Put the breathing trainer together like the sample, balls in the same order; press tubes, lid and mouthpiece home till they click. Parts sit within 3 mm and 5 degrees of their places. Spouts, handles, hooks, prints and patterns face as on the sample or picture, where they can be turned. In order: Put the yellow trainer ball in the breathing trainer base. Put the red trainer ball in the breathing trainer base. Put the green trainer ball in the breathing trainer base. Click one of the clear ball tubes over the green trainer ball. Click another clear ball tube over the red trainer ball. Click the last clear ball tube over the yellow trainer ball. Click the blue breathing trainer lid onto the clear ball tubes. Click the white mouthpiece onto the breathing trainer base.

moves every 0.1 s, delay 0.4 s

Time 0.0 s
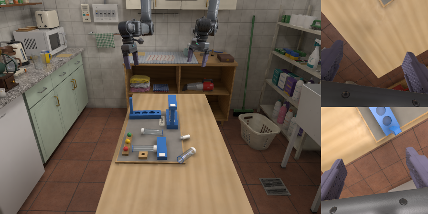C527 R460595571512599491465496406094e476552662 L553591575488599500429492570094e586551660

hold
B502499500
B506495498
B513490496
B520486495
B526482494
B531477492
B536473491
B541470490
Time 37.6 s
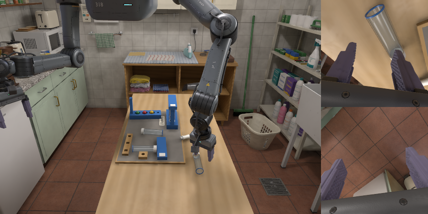C527 R360613442511599489450496414094e391570528 L549655444516596522420500560056e560529467

L493502507506476499500
L495501504504484499500
L497501503502490500500
L499501502501495500500
hold
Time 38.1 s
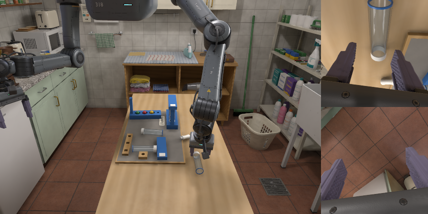C527 R360613442511599489450496414094e391570528 L545657448504593537401499513056e554535467

hold
hold
hold
hold
hold
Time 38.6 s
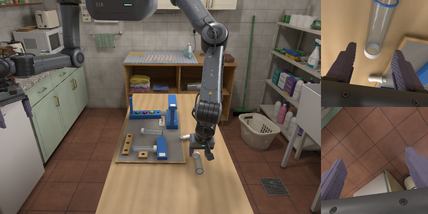C527 R360613442511599489450496414094e391570528 L544657449500591540400500500056e552537467

L499500500
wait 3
L500508502
L501516504
L500521505
L500522504
L500518504
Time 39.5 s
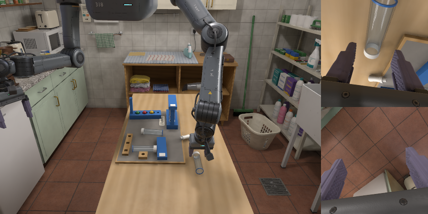C527 R360613442511599489450496414094e391570528 L543657449500592540400500500056e552537467

L500511502500500499500
L501505500
hold
hold
L500500500500500500460
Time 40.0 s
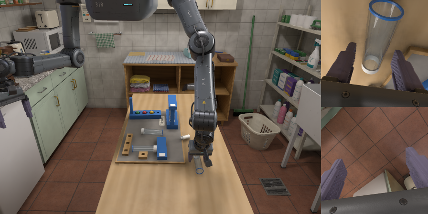C527 R360613442511599489450496414094e391570528 L543668452499591541400499500056e540545468

L500500500500500500460
L500500500500500500460
hold
L500499500500500500460
L500500500500500500490
L500500500500500500490
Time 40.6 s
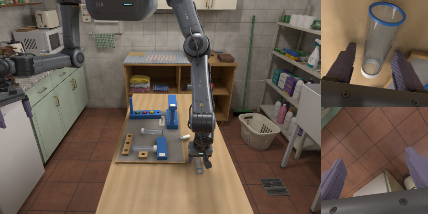C527 R360613442511599489450496414094e391570528 L544669452500591541400500500056e537546468

L499500500500500500490
L500500500500500500490
hold
L500500500
hold
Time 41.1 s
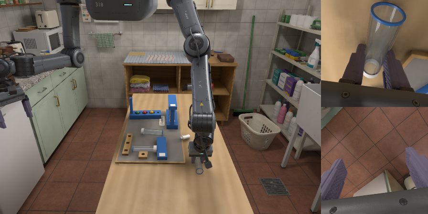C527 R360613442511599489450496414094e391570528 L544669452500591541400500500030e537546468

hold
L498490504
L495480507499501500500
L493477512496502500500e554483519
L485480520495503501500e548489527
L481481524494504501500e540492529
L476482528492505501500e534493529
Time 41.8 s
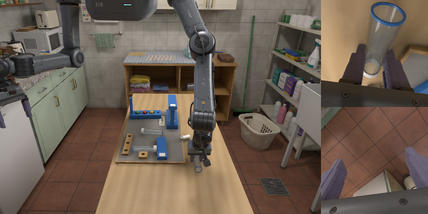C527 R359613442511599489450496414094e391570528 L543666453501591540400501500030e542544468

L471484534491507501500e528492526
L466486538490509502500
L464487539490510502500
L465489539489510503500
L465490538489511503500
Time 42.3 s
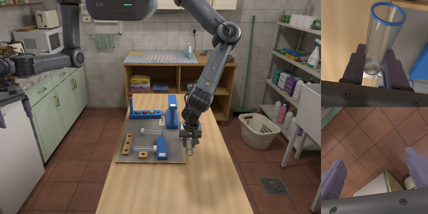C527 R360613441511599489450496414094e391570528 L533655465503596528400501508030e567538482

L464491539488512504500
L464492538487512505500
L471494534488511505500
L476496528490510505500
L478497524490509505500
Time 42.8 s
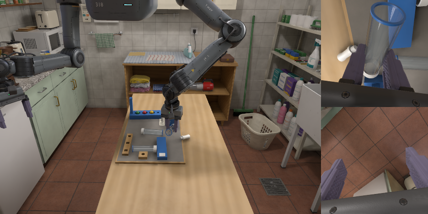C527 R360613442511599490450496414094e391570528 L514648487502600507404500528030e575536492

L480498524490508505500
L483500524490508506500
L484500522489508507500
L483500522488509507500e485522517
L478501530486511509500e481527528
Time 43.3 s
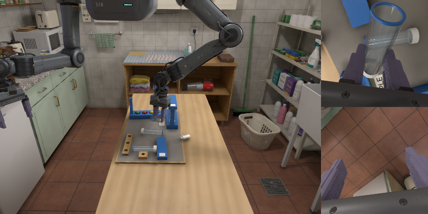C527 R360613441511599489450496414094e391570528 L499645504493599487411500546030e576538499

L475502539482513513500e476530532
L472502543479514516500
L470502544479515518500e475524541
L469502545480514521500e479517550
L469502545482513522500e477514553
